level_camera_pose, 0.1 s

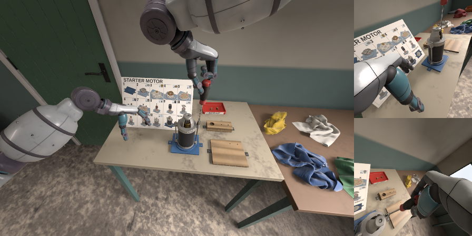R 100 243 430, 21 97 -10, 88 -14 46, 12, tips 9 35 152, 25 78 154, 9 55 79. L -198 484 432, 23 95 -20, -65 0 -76, 111, tips 21 8 153, 34 -123 155, 9 -124 154. Base. Camera 610, 0 69 73, 100 0 0
R525561357521597490588486546012t500500500i500500500m500500500 L451621358523595480435500424111t500500500i500500500m500500500 B500500500

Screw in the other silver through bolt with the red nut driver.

R525561357518597486595486529000t512523495i501483495 L450621358523595480435500424111t500499500
